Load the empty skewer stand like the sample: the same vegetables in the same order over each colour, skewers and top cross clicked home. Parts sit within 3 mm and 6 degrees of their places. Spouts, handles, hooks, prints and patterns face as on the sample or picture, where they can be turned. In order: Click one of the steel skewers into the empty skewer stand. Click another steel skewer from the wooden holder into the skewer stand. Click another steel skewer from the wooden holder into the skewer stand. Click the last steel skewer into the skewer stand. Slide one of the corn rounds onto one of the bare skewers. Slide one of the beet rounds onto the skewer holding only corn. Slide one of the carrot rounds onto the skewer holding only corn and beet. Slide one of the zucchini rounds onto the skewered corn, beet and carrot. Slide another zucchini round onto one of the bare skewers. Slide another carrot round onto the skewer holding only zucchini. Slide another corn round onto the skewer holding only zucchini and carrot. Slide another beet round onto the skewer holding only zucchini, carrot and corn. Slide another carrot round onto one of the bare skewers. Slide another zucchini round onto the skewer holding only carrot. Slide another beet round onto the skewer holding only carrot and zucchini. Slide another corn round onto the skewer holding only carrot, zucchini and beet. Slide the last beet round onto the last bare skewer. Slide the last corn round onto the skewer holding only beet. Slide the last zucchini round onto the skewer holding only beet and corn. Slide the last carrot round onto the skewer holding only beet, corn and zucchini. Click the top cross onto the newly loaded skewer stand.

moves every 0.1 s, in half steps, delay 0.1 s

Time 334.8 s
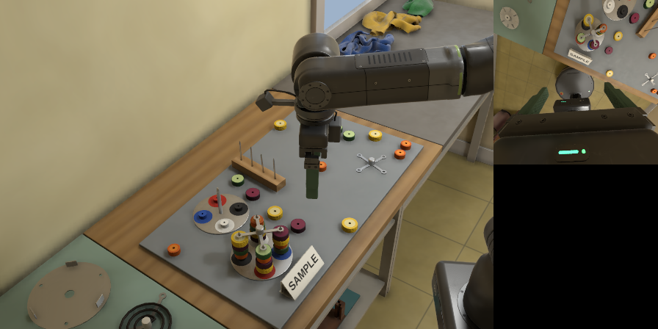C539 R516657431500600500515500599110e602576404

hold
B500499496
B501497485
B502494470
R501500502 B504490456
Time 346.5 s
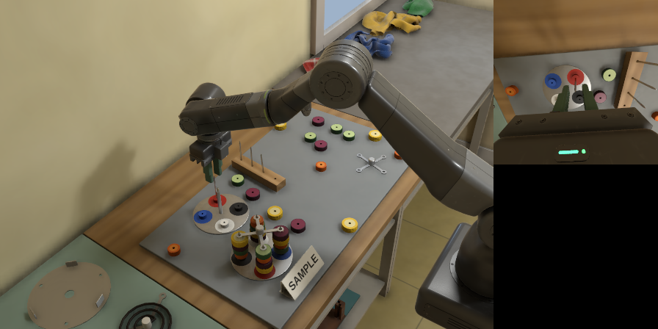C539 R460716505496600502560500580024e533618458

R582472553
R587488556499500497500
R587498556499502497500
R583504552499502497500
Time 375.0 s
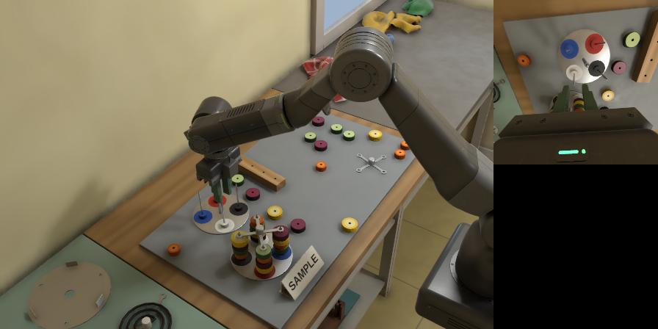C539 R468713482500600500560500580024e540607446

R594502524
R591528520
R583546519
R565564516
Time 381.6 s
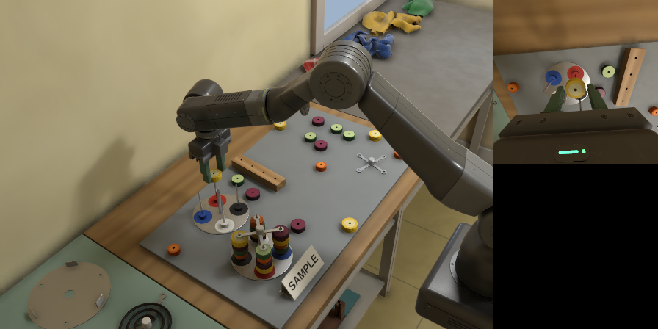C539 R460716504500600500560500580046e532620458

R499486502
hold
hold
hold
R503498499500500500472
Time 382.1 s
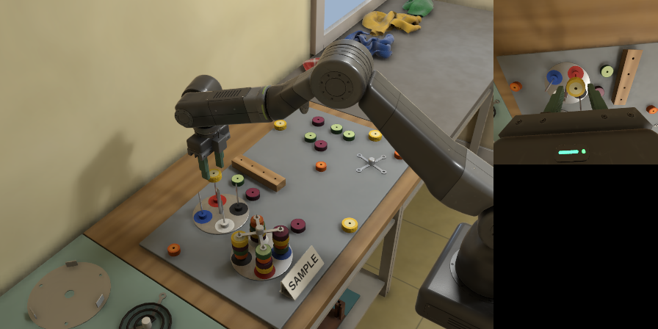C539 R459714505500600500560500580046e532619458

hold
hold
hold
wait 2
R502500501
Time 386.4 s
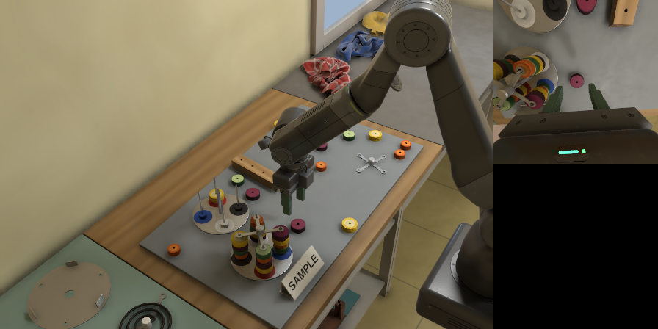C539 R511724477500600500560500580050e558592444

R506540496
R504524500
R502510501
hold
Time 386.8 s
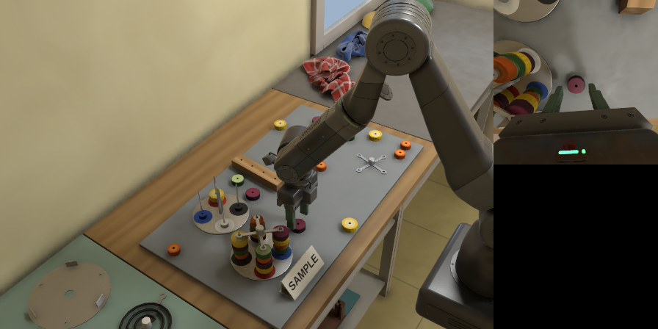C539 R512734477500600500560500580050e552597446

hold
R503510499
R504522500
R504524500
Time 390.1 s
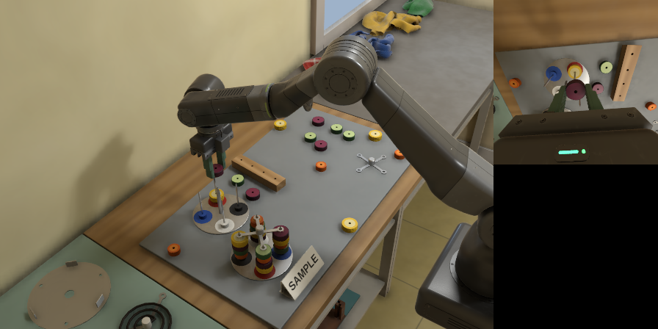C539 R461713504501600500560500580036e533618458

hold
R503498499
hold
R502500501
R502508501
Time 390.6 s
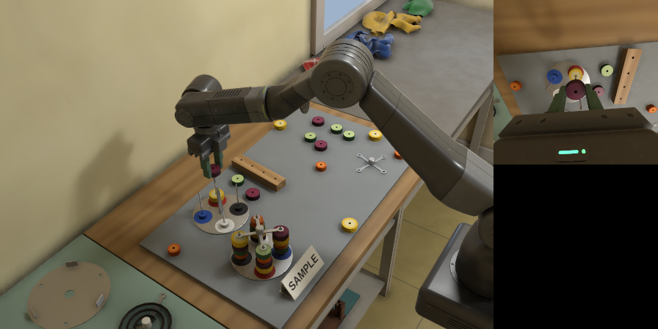C539 R460713504500600500560500580036e532619458

R503518499
R503530499
R503540499
R502556501
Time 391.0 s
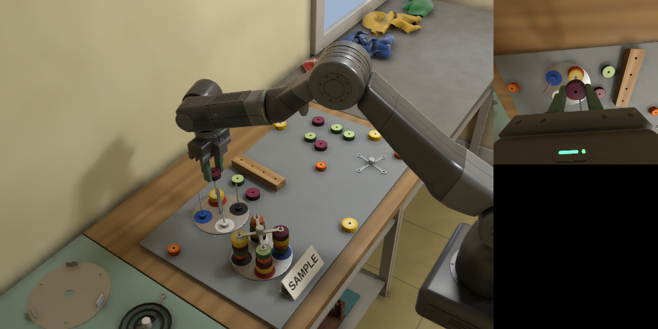C539 R460717504500600500560500580036e531621459

R502568501
R503558499
R503538499
R503518499
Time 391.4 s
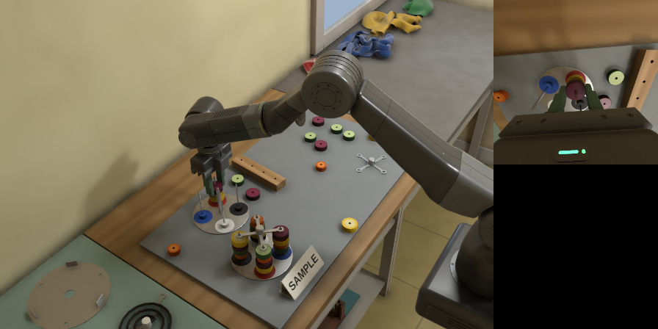C539 R460729505500600500560500580036e528626460

R503506499
hold
hold
R503500499500500500511
hold
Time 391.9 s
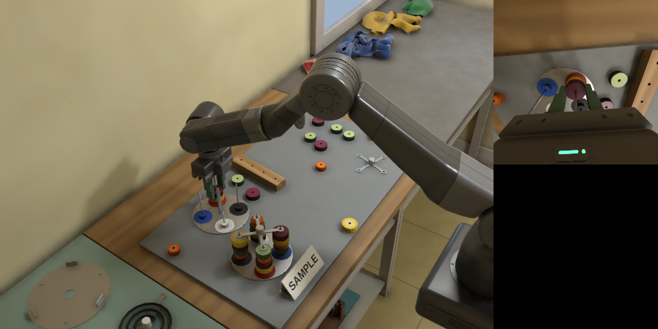C539 R460732505500600500560500580036e527627460

hold
hold
R502492501
R502484501
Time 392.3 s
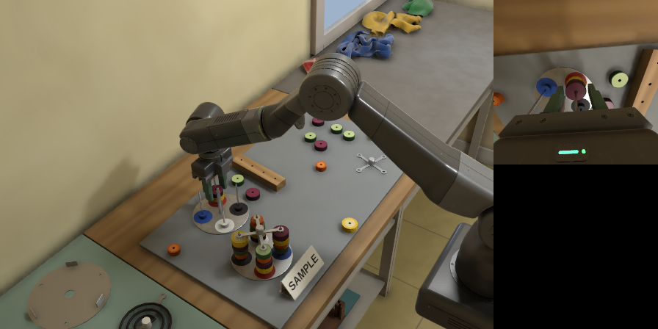C539 R460732504500600500560500580047e527627460

R502478501
R503476499
R503482499
hold
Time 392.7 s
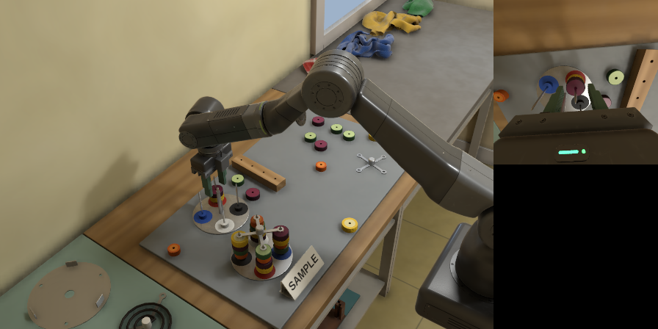C539 R460728504500600500560500580047e528625460

hold
hold
R501482498
R499464497
R495440487
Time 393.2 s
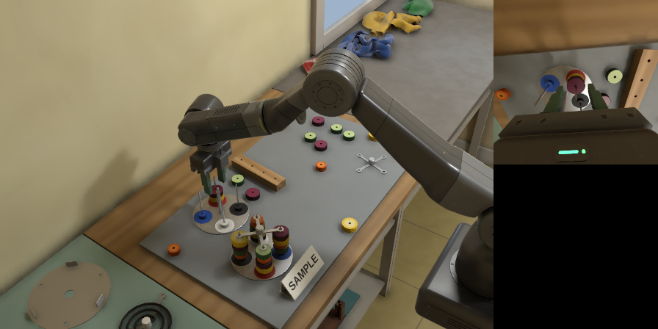C539 R459725504500600500560500580047e529624459

R485426472
R473432450
R464450431500500500494
R456474419
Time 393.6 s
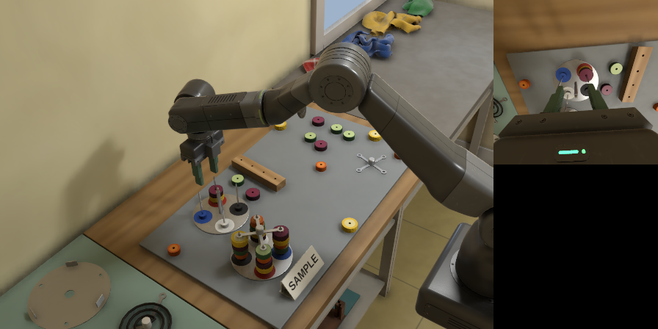C539 R455711496500600501560500580047e531619455

R453490415
R452504417
R454516418
R457532421
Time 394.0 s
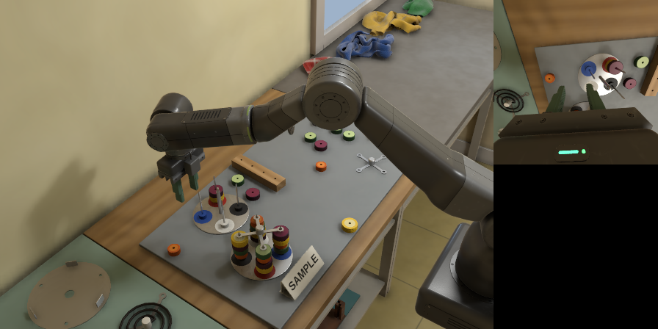C539 R444710478500600501560499580041e526622445

R461546427
R467560443
R477570460
R488568478
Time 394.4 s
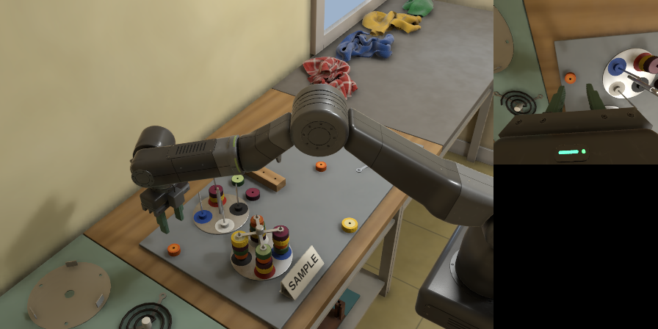C539 R436722464501600501560499580041e520630438

R498556488
R502538496
R503522499
R502508501
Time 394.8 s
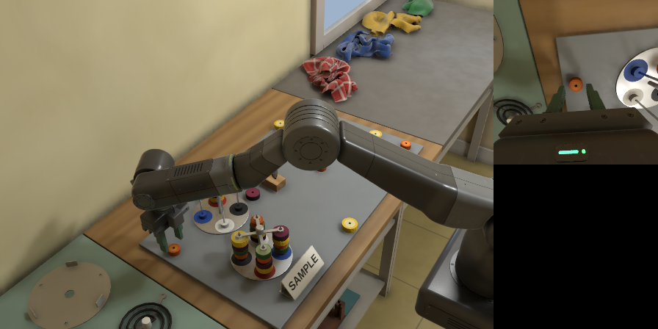C539 R434733461500600501560499580041e516637436

hold
R502498501
hold
R502500501
R504510502
R504520502
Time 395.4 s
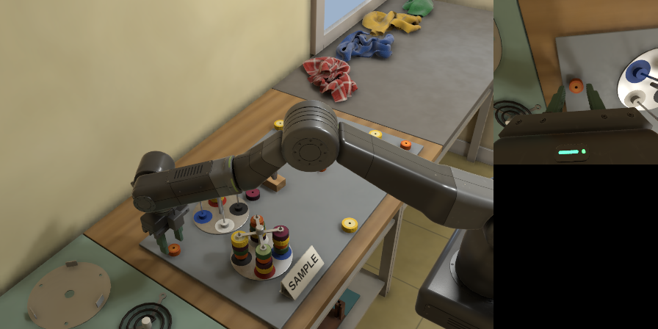C539 R434734461500600501560500580041e515638436

R502524501
R502518501
R503510499
hold
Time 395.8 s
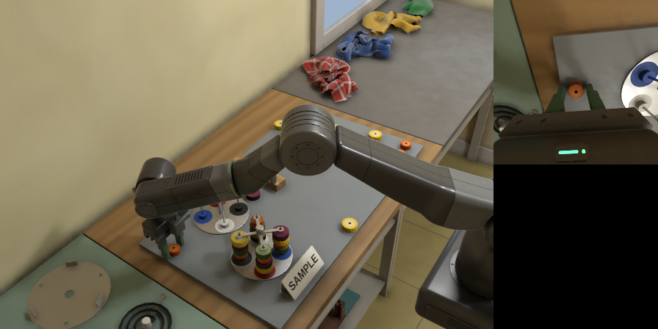C539 R434739461500600500560500580041e514640436

hold
R502496501499500502482
hold
R504498502
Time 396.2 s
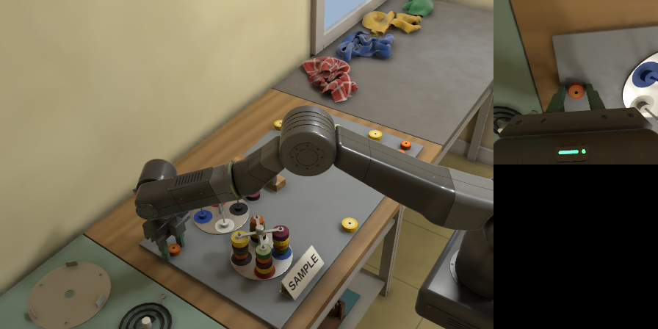C539 R434740461500600500560500580041e514640436

hold
hold
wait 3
R502482501
R503464503
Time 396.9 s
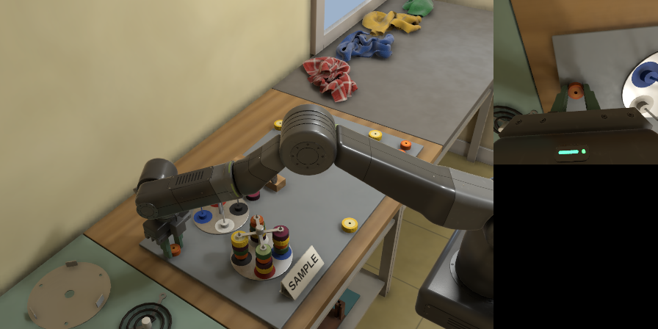C539 R434739461499600500560500580029e515640437

R509436510
R515418521
R525414539
R533426555
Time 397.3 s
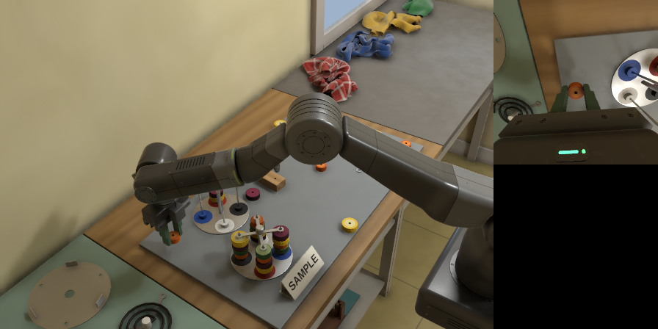C539 R436727464499600500560500580029e518633438

R543442570
R546456577
R551470582
R552482584
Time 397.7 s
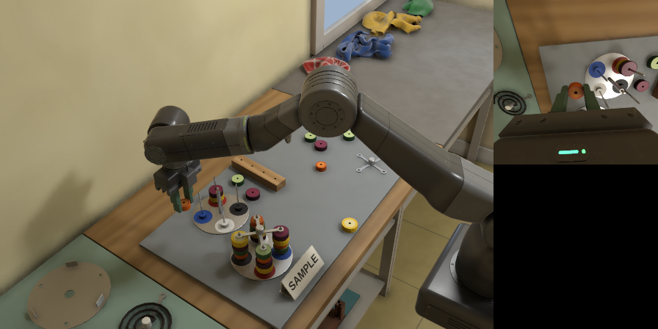C539 R444714478499600500560501580029e525624445

R550490583
R547494580
R541498567
R532502552
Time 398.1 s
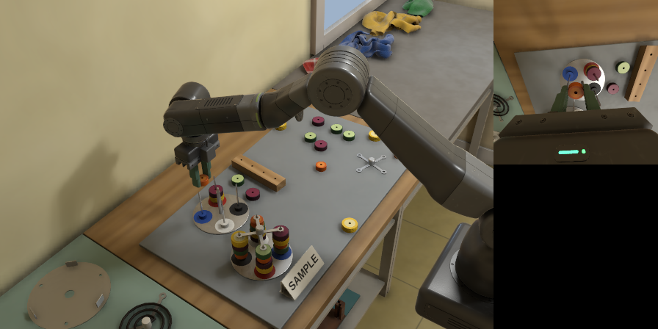C539 R454712496499600500560501580029e530620454

R521504533501502498500
R514506519
R506504507500500500500
hold
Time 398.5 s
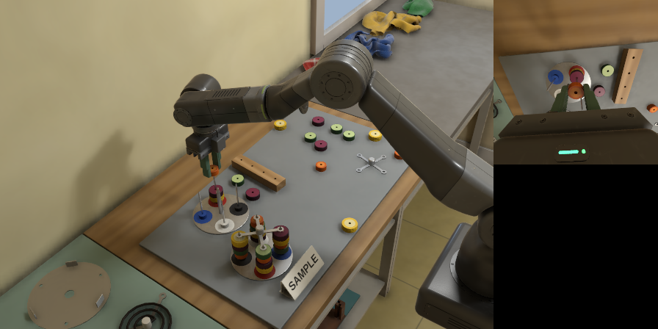C539 R459713505500600500561500579029e532620458

hold
R503506499
R503516499
R502524501
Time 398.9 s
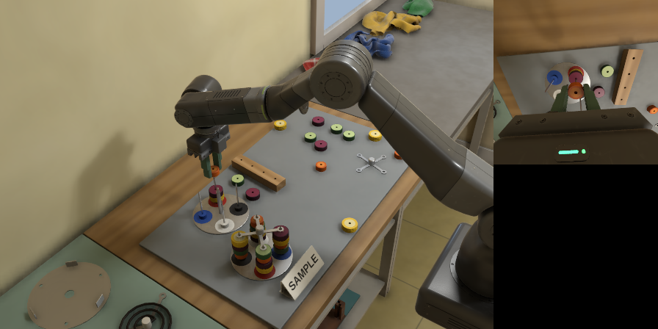C539 R459714505500600500561500580029e532620458

R502530501
R503542499
R503554499
R503548499
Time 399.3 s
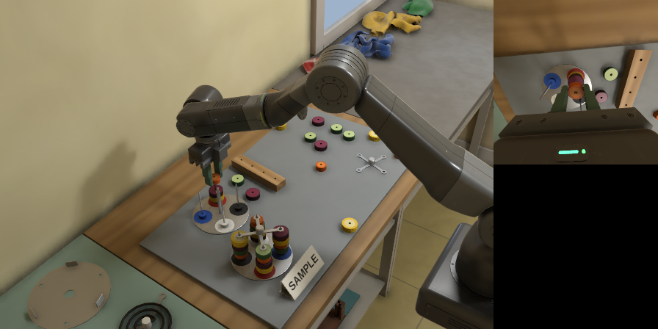C539 R459722505500600500561500579029e530622459

R503532499
R503514499
hold
hold
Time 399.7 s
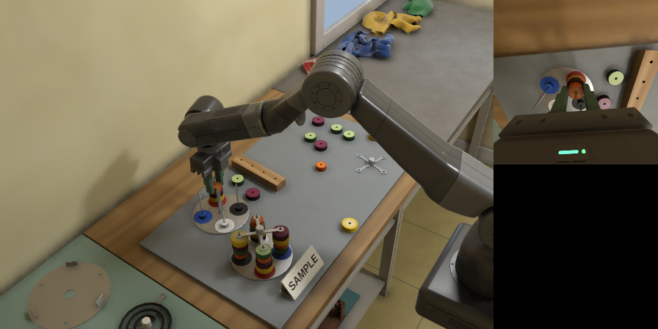C539 R459728505500600500561500579029e528625460

R503502499500500500510
R503502499500500500509
hold
hold
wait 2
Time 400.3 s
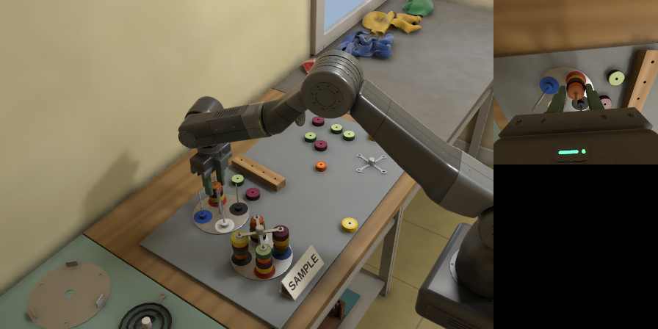C539 R459728505500600500561500579038e528626460

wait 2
R502478501
R504456502
R509432510
R517424522500502500509
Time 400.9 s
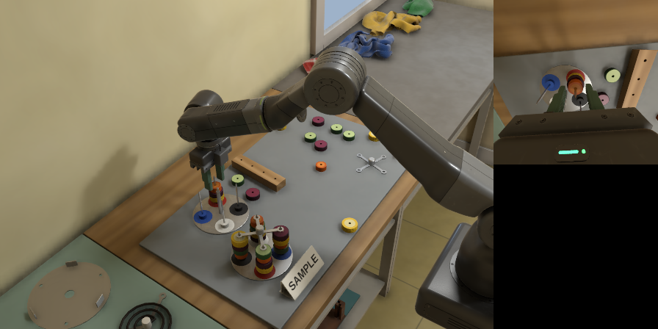C539 R460722505500600500561500580038e529624460

R538454550
R554500572500502500500
R554542572500504500500
R544566555500504500500
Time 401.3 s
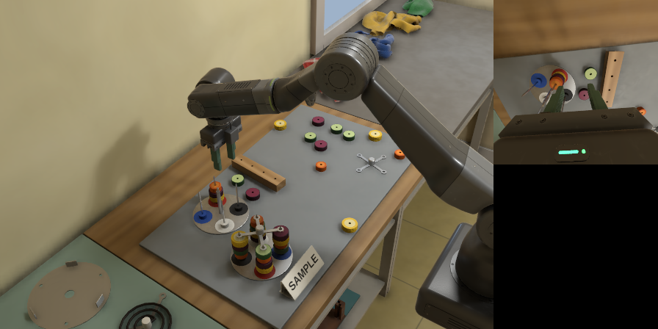C539 R468716517500600500562500578047e535619464

R527572533500504500500
R513564516
R506548502500502500500
R504528500
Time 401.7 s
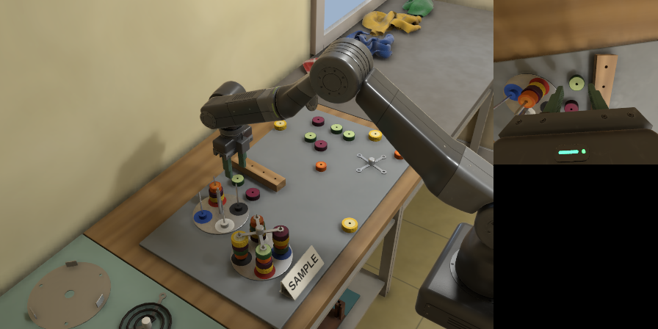C539 R473731524500600500564500577047e534625471

R503512499
hold
hold
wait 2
R502510501500502500497
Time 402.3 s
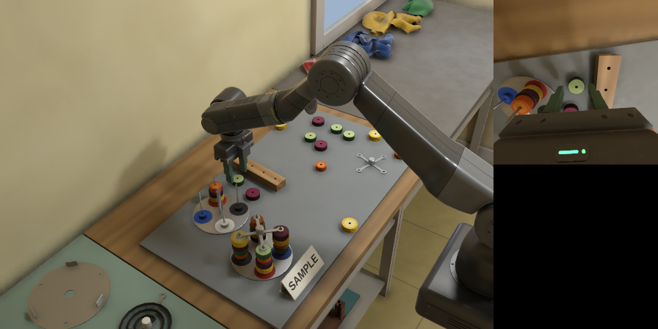C539 R473734523500600500564500577047e533627471

R504522502500502500496
R504524502
R502520501
hold
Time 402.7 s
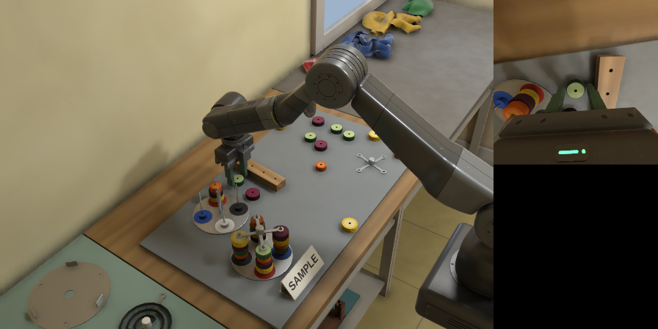C539 R473738524500600499565500576043e532629472

R501502498
R501498498502500501497
R503498499502500501496
R503498499500498500497
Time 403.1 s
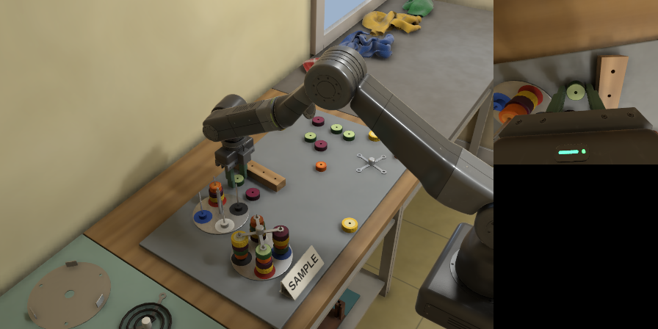C539 R473740524500600500565500576039e531630472

hold
R500498500500500500497
hold
hold
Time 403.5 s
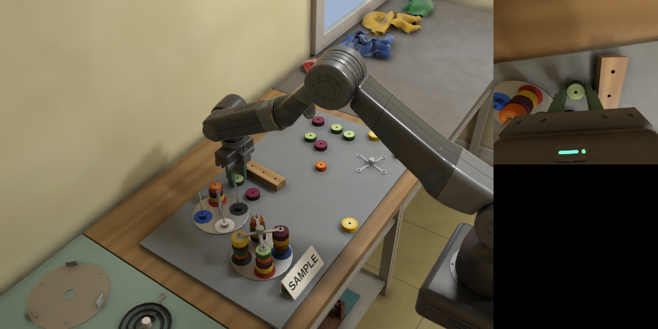C539 R473739524500600500564500576036e531630472

hold
R503484499
R501464498
R498436495
R494416489
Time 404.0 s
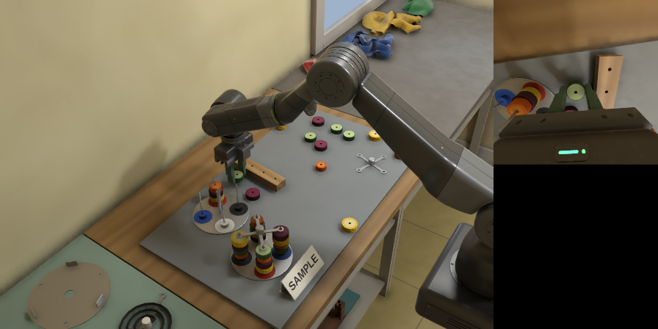C539 R473734524500600500565500576035e532628472

R486408477
R479414463
R466434447
R458458439
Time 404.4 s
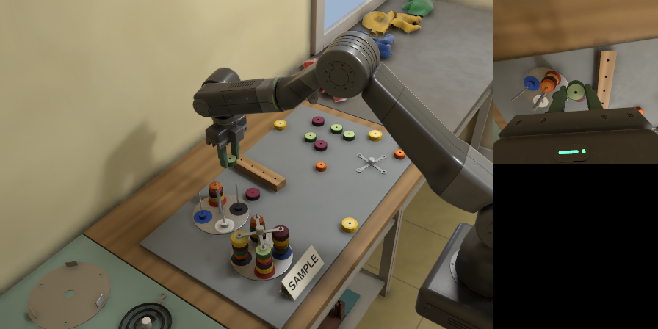C539 R469715518500600500565500576035e536619466

R460480440
R466494451
R481504468
R492508484
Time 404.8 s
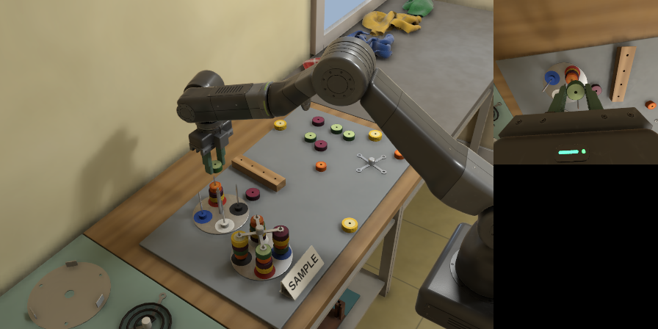C539 R460712506500600500564500576035e533619459

R498504495
hold
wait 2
R503508499
R503518499
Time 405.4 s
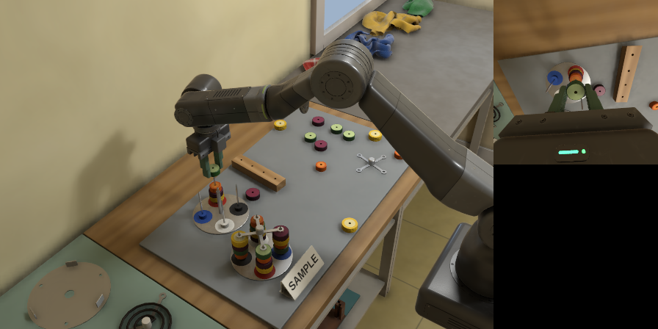C539 R459713505500600500565500576035e532619458

R503522499
R503516499
R503508499
hold
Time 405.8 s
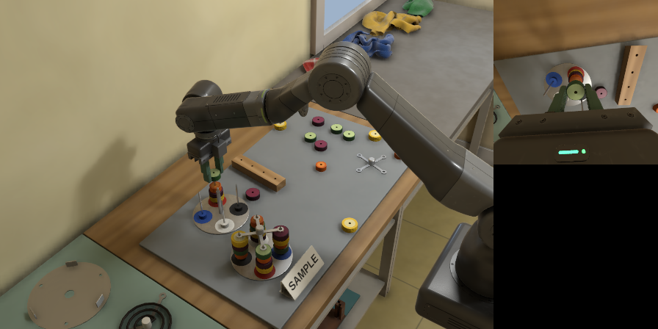C539 R459717504500600500564500576035e531621459

hold
R502498501
R502500501
R502512501
R503526499
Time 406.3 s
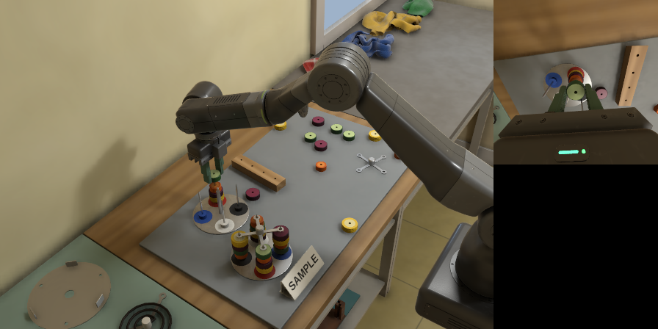C539 R459718505500600500564500576035e531621459

R503530499
R503524499
R503514499
hold
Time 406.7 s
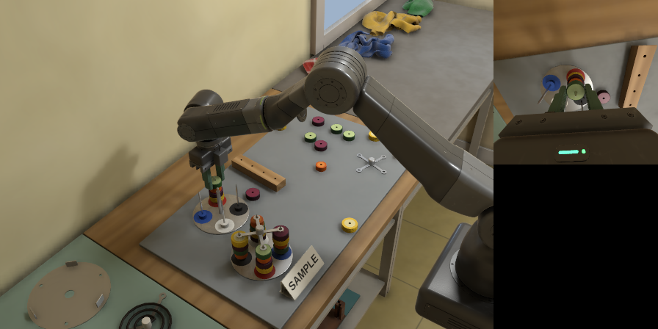C539 R460724504500600500564500576035e529623459

hold
R502500501500500500509
hold
hold
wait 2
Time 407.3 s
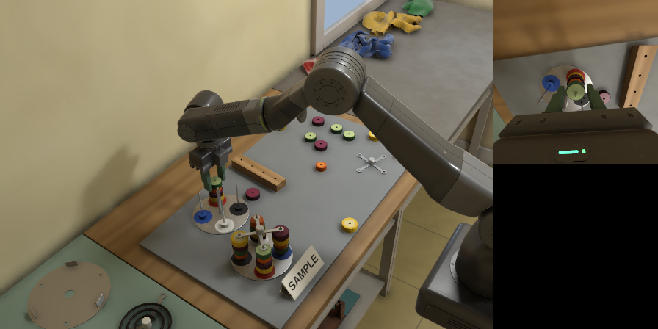C539 R460724505500600500564500576044e529624459

hold
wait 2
R501480498
R504460502500500500503
R518438514
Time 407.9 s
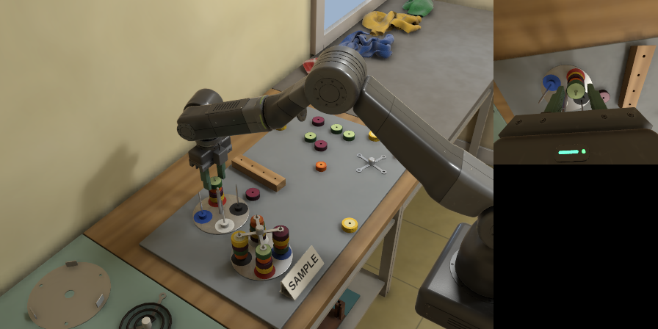C539 R459722505500600500564500576044e530623459

R535430532
R557446552
R571472564500498500500
R577488571
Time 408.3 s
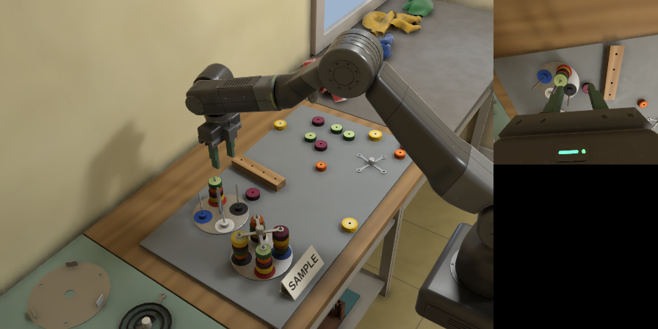C539 R468710513500600500564500577047e536616461

R579494572
R579498572
R579500572500498500500
R577504571
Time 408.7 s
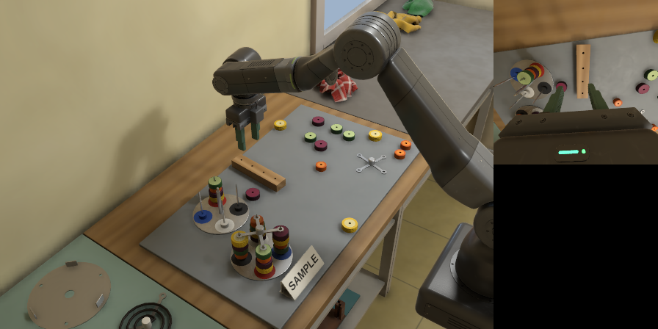C539 R485709529500600500564500577047e545611469

R577504571
R577506569
R577510569500498500500
R576516568
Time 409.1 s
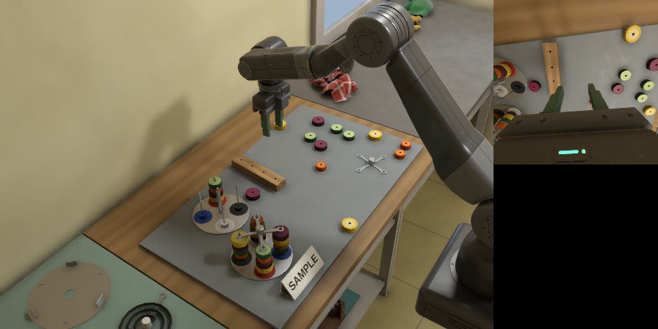C539 R502710545500600500563501578047e552610478

R575520570
R574526567
R571536564503498499500
R565548557
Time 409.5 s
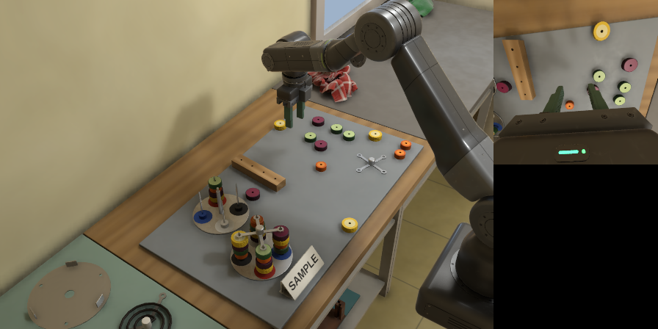C539 R518716560500600499562501578047e558613487

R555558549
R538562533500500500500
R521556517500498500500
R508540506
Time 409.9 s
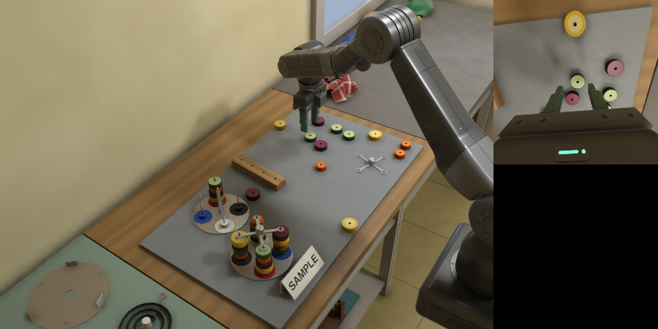C539 R529729570500600499561501579047e561620497

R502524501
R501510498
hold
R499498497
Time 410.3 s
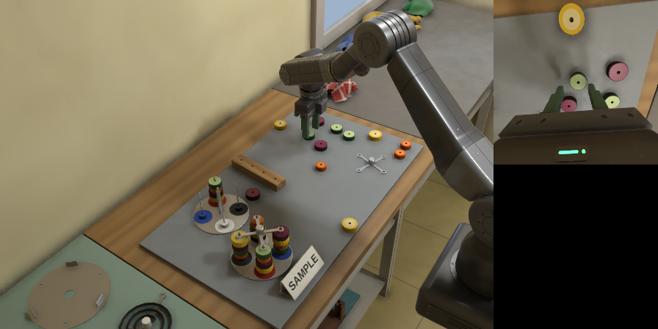C539 R529734570500600500561500579047e560624499

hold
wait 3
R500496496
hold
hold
